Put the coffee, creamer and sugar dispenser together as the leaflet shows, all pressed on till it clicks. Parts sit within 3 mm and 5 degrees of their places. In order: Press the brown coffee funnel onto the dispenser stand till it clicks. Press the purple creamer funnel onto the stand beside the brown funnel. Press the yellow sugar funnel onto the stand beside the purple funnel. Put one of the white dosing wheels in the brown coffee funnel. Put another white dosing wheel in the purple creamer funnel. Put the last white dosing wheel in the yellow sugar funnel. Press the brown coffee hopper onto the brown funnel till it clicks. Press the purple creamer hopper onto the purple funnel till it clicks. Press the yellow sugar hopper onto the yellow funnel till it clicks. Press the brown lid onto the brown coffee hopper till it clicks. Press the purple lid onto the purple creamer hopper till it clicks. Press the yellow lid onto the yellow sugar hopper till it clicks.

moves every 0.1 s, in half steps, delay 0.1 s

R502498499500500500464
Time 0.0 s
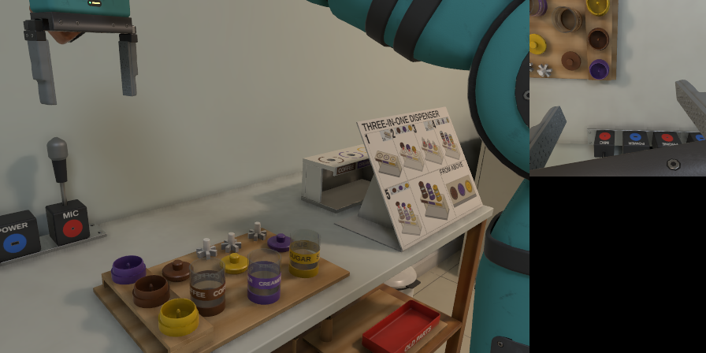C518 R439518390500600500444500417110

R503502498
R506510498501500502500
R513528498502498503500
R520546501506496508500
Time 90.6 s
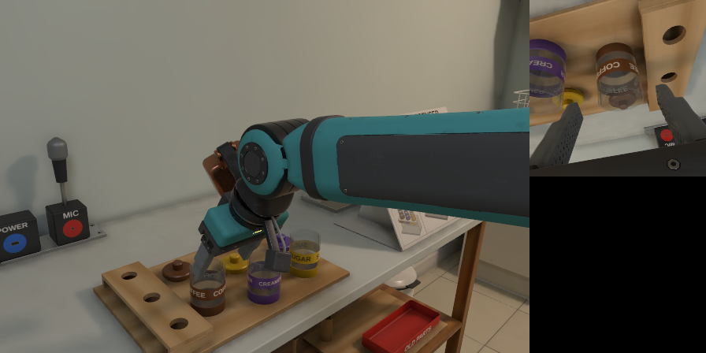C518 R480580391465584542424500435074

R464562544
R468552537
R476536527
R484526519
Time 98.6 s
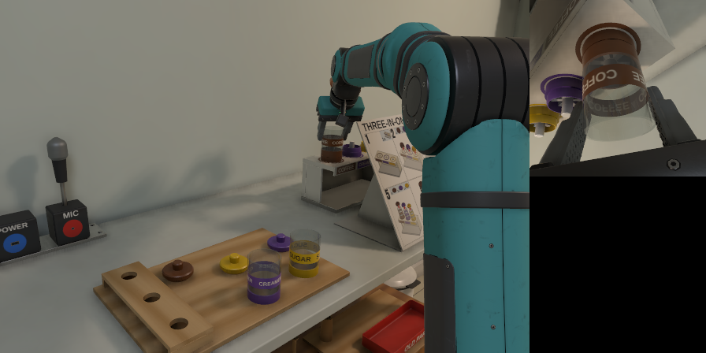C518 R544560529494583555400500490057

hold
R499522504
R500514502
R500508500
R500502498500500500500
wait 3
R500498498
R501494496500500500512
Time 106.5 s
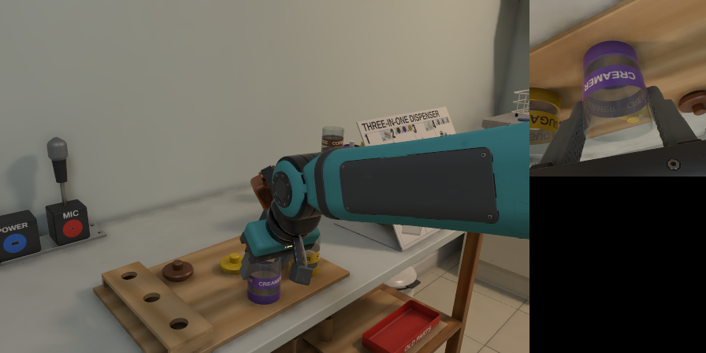C518 R496593409474584548412500453057

R500498498500500500490
R502498498500500500490
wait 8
R502490498
R502478500
R501458508
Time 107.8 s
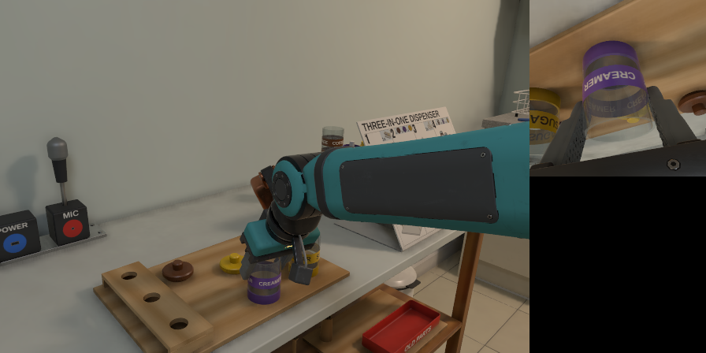C518 R496593409474584548412500453057

R503438521502502500500
R503418543502504500500
R506404564500506500500
R509394584500508500500
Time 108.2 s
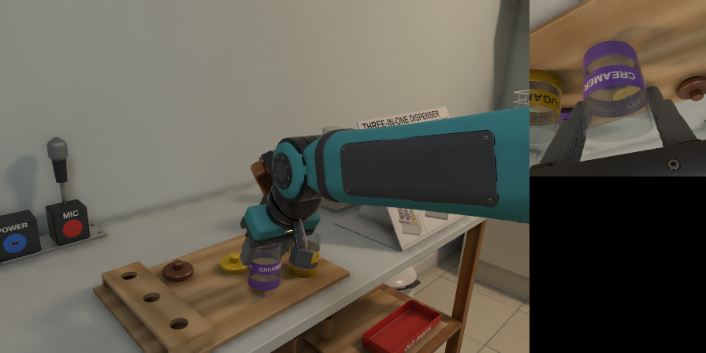C518 R496585411474584549412500453057

R514388599500508500500
R521388608500510500500
R526388614502510500500
R533390617502512500500
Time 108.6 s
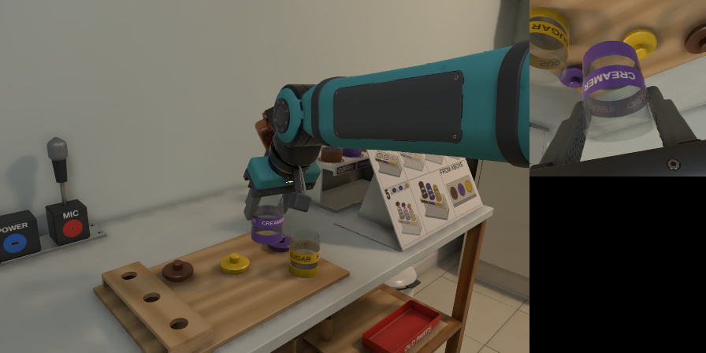C518 R498569425476584549410500457057

R538392617502512498500
R544396616502512500500
R550398616500514500500
R560402614500514500500
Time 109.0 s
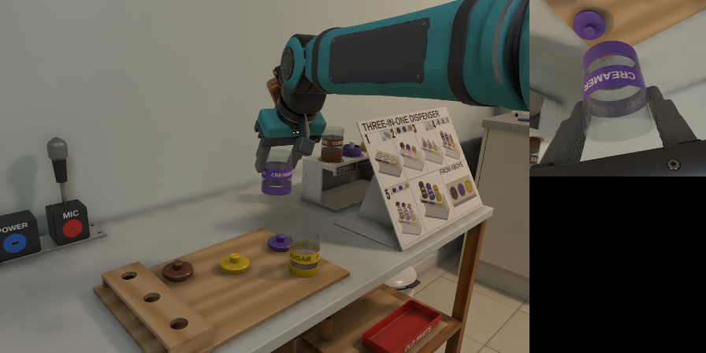C518 R503553442479584551407500462057

R565402611500514500500
R573406610502514498500
R581410607502514500500
R589414605502516500500
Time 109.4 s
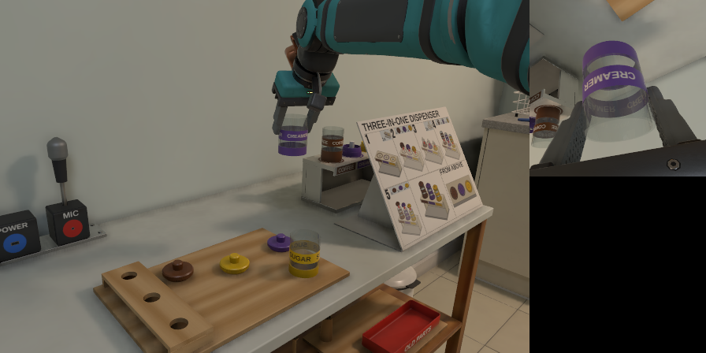C518 R512539459482584551405499469057

R595418603502516500500
R599424603502516498500
R603430603502514498500
R608438603500514498500
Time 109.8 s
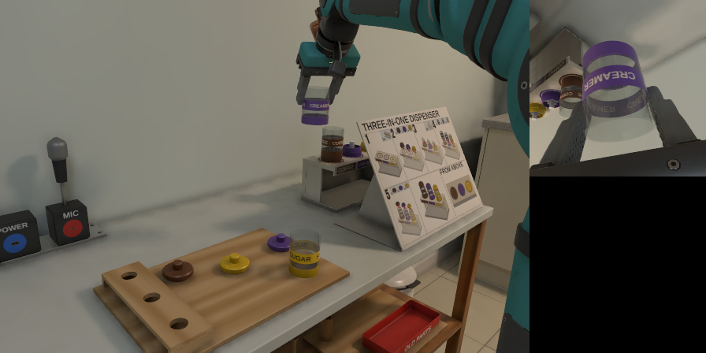C518 R525527476486584553403499476057

R612444603500514500500
R614456605500514500500
R612470607502514500500
R606492609502514500500
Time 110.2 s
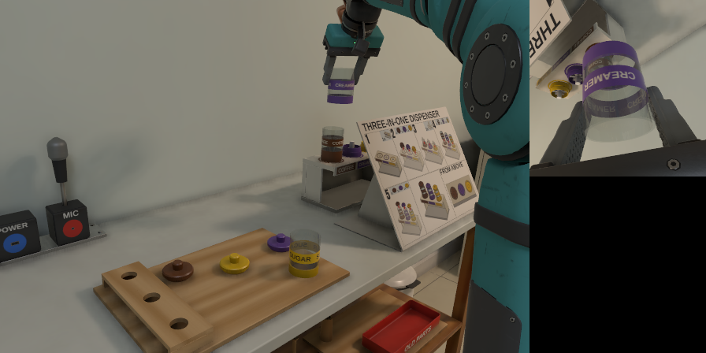C518 R541518492491584553401500483057

R597516609502512500500
R582546608502512500500
R563574605502510500500
R543598597502510500500
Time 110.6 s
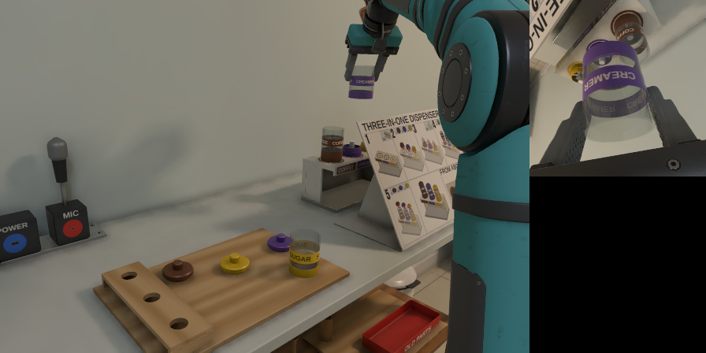C518 R556519508494584554401500490057

R524610589502510500500
R511610576500508500500
R503602564500508500500
R498586552
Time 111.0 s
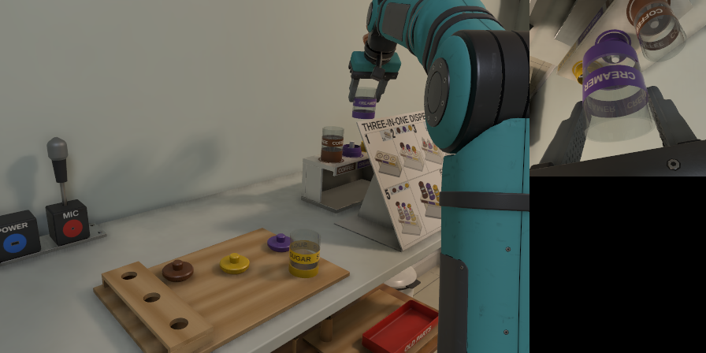C518 R562535523497584555400500495057

R496566543
R495544533
R497528524500502500500
R500512513
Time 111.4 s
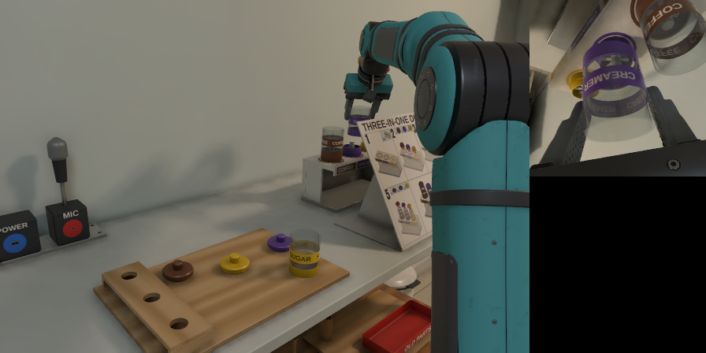C518 R561547531498584554400500497057

hold
hold
hold
hold
hold
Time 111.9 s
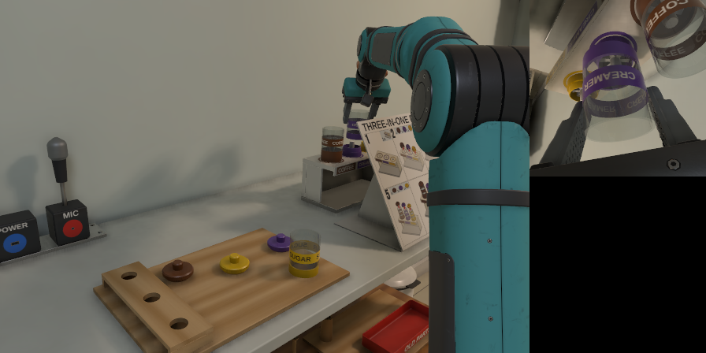C518 R561549533498584554400500498057

hold
R499494496
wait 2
R499496504
R501498516
R501502535
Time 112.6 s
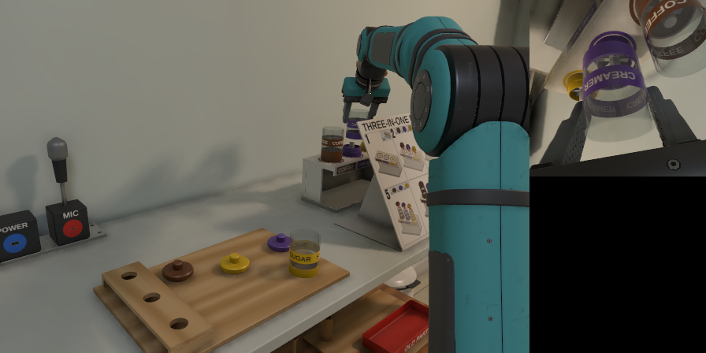C518 R561549533498584554400500498057

R499506551
R497514551502500499500
R497520545
R498528528
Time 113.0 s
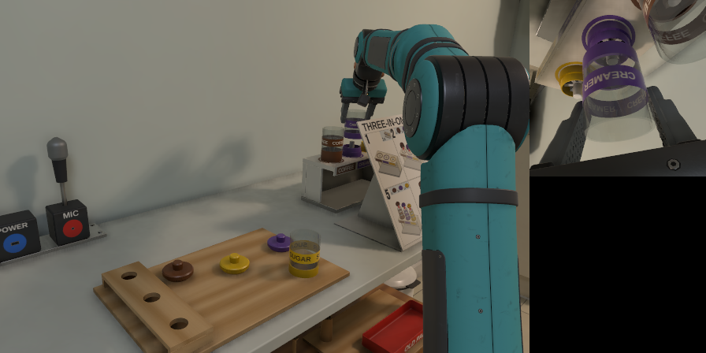C518 R561550540499584554400500498057

R500532515
R501534504
R502532499
R501528497
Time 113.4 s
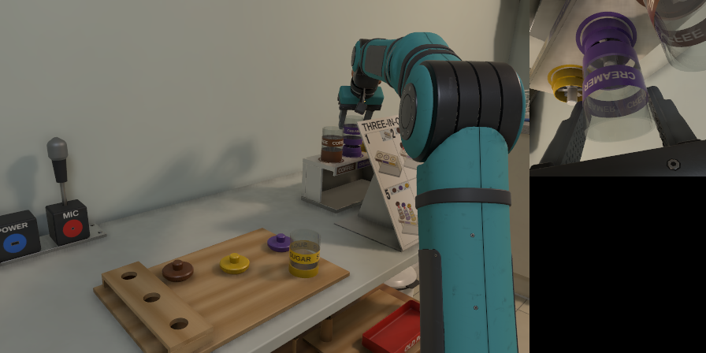C518 R561556543499584555400500498057

R501528497
R500528500
R501528502
R501526504
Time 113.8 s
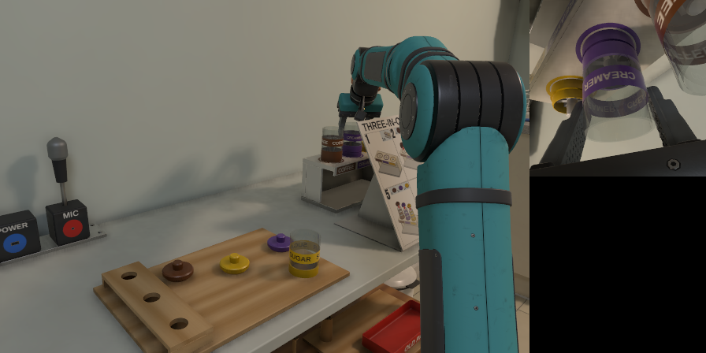C518 R561560543499584555400500498057

R500530506
R501534508
R501538508
hold
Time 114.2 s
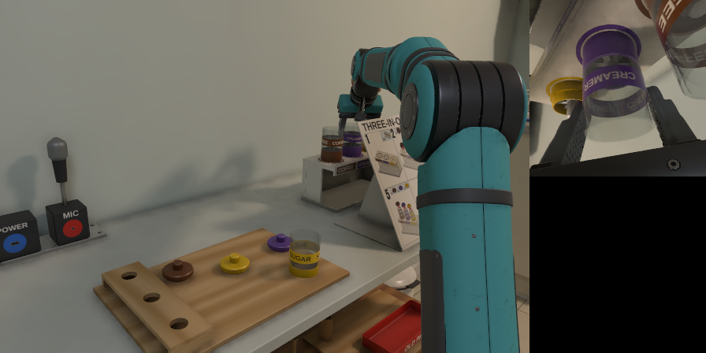C518 R561560543499583555400500498057

R500534506
R499524504
R500510500
R499502498
R501496496
R501494496
hold
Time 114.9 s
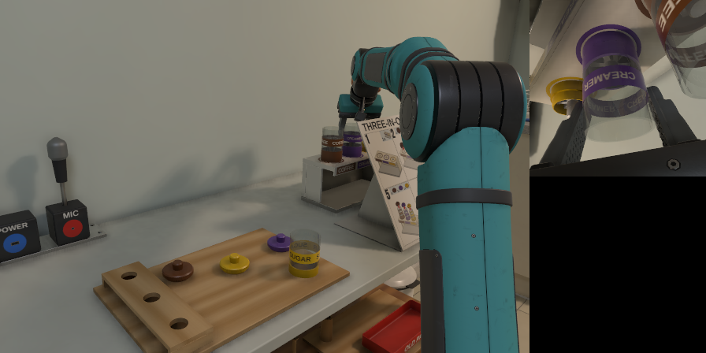C518 R561560543499583555400500498057

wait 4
R501492496
hold
hold
R501492496500500500512
hold
hold
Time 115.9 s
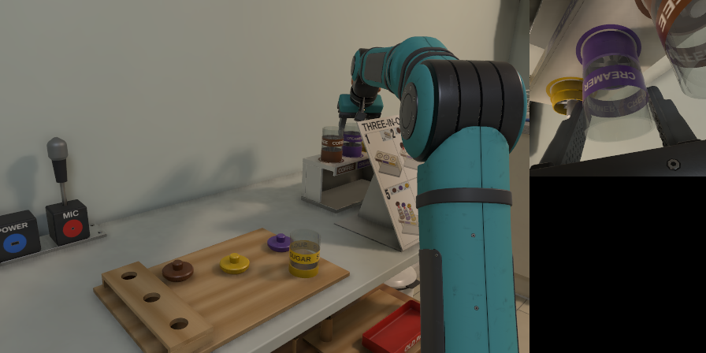C518 R561560543499583555400500498067

hold
R501494496
R499486492
R500470485
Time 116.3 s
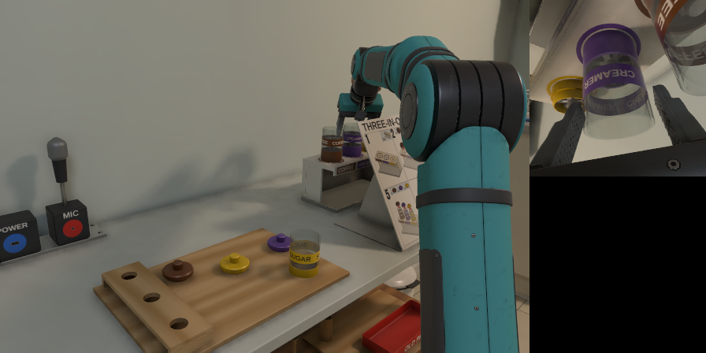C518 R561560543499584555400500498069

R501450477
R499428465
R498408448500498500500
R491396425500498500505
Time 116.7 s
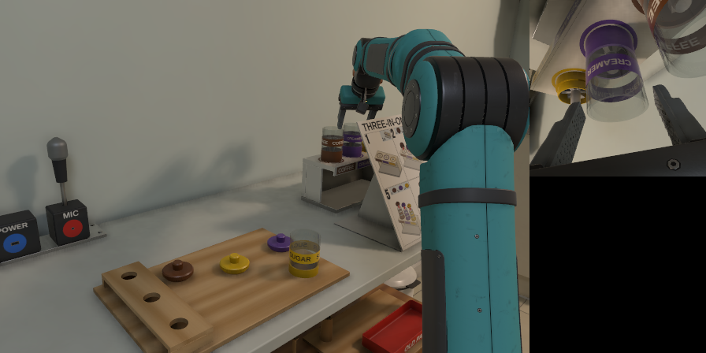C518 R561553540499584555400500498069

R483394402500496500500
R478400383500494500500
R472410370500494500500
R471422363500494500500
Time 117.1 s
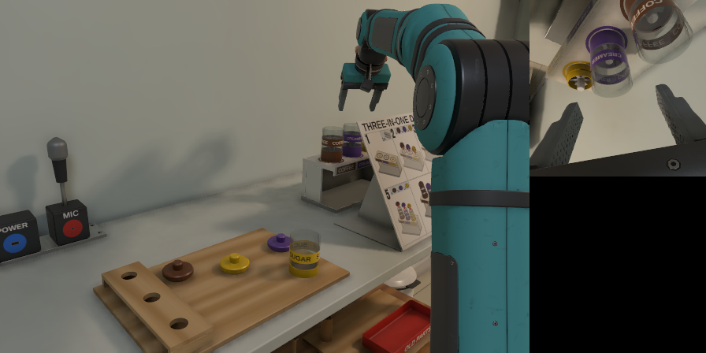C518 R558538526498583555400500496074

R468434355500492500500
R470446351500492500500
R470458347500492500500
R470476342500492500500
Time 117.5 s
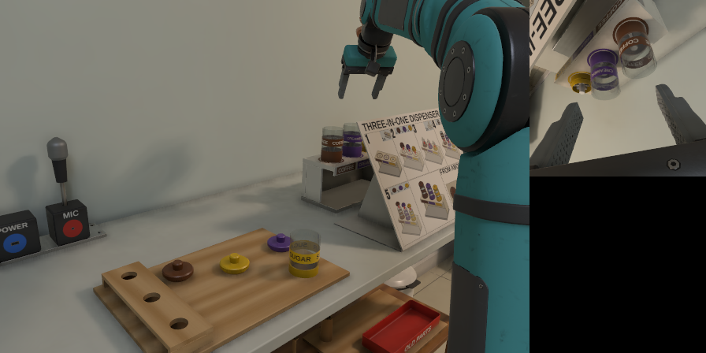C518 R554528505496583555400500492074

R470496343500492500500
R469516343500490500500
R468534347500490500500
R465552352500490500500
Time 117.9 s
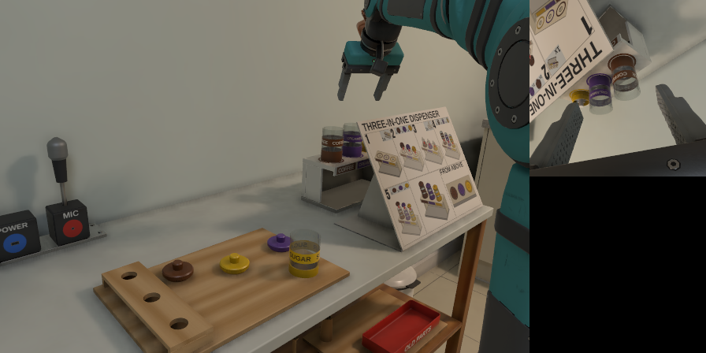C518 R549528482493583555401500488074

R462564359500490500500
R457574364500490500500
R455580368
R451584370500492502500
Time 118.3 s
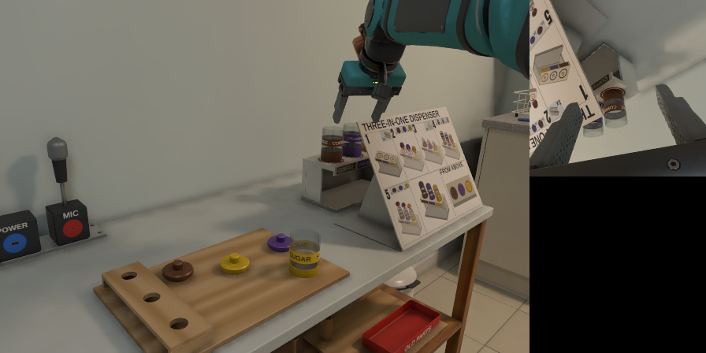C518 R543537461491583555402501482074

R451586372498492502500
R448588377498490502500
R446590378500492500500
R446592382500492500500
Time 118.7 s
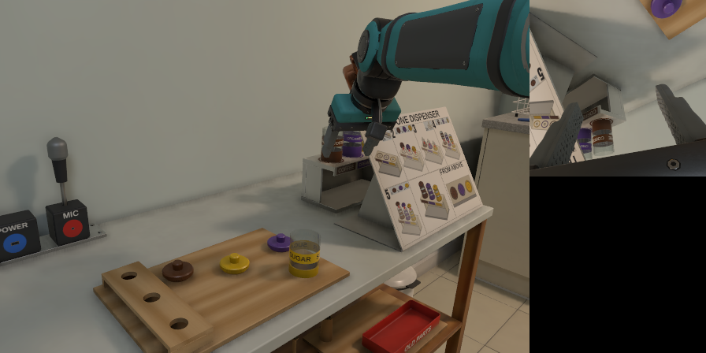C518 R535550443488583555402500479074

R446592384500492500500
R448588391
R452580402
R458570418500496500500
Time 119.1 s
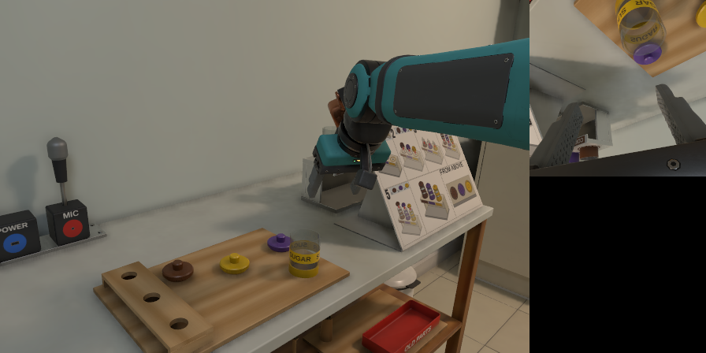C518 R527564426486583555403500475074

R466558435
R474544450
R481530465
R488520477498498502500
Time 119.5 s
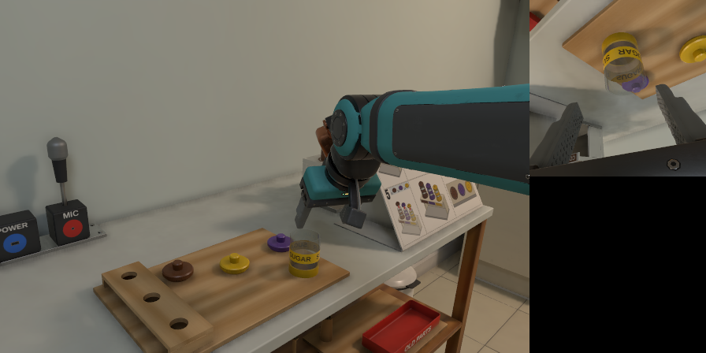C518 R522573416486582555403501474074

hold
hold
hold
hold
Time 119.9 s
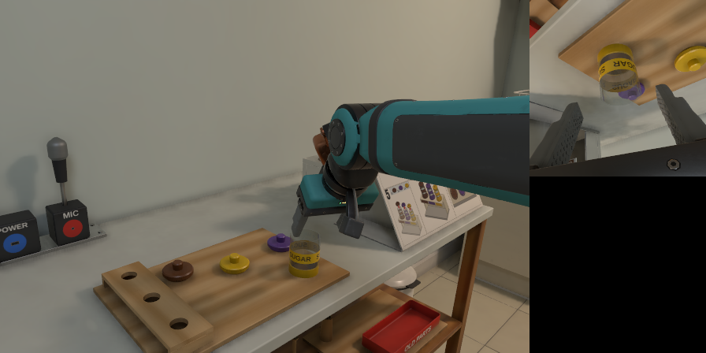C518 R520575414485583554404500473074

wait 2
R502500502
R502502502
hold
R502502502
hold
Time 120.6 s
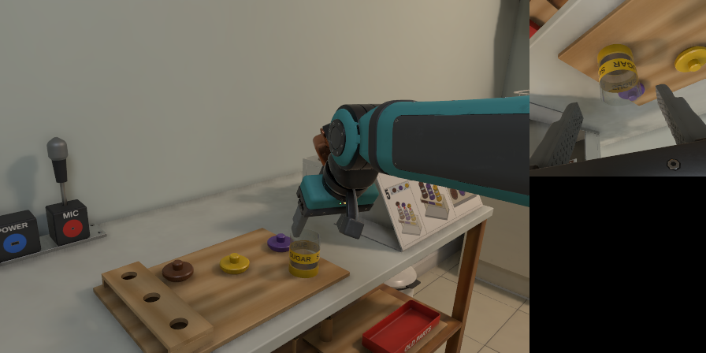C518 R521576414485583554404500473074

hold
hold
R498506506
R497514514
R492532533
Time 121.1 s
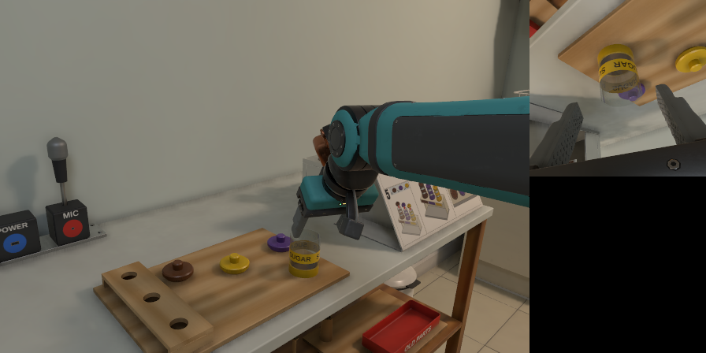C518 R521576415485583554404500473074

R487548549
R484562559
R482566563
R484560557
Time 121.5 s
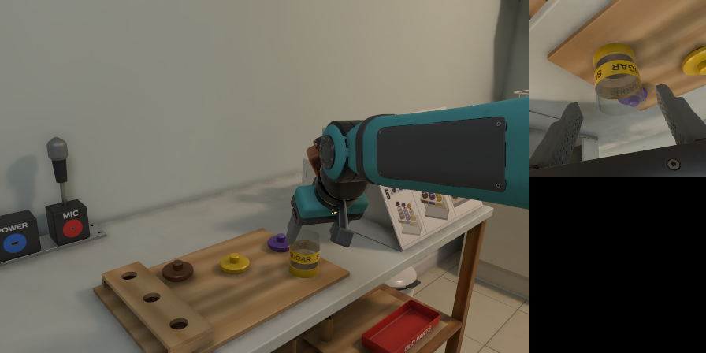C518 R519583422485583554404500473074

R487550549
R492536535
R495524522
R499514512
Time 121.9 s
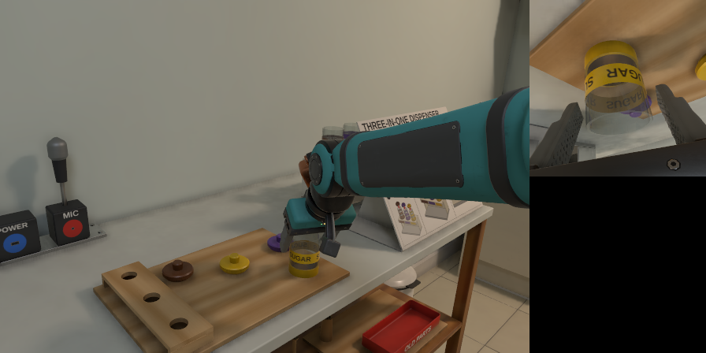C518 R516591429485583554404500473074

hold
hold
hold
R500498498500500500460
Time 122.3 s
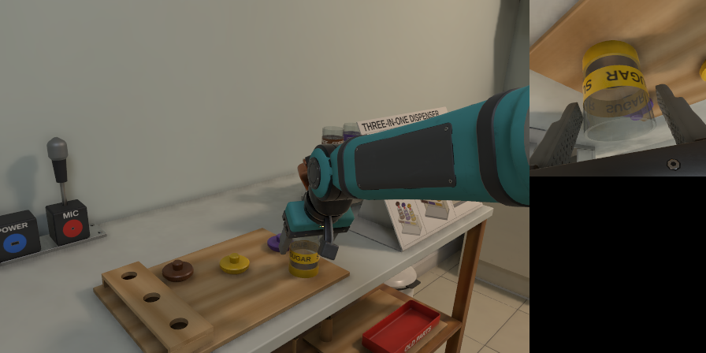C518 R516593430485583554404500473074

R500498498500500500460
R500498498500500500460
R502498500500500500490
R502498500500500500490
R502498500500500500490
hold
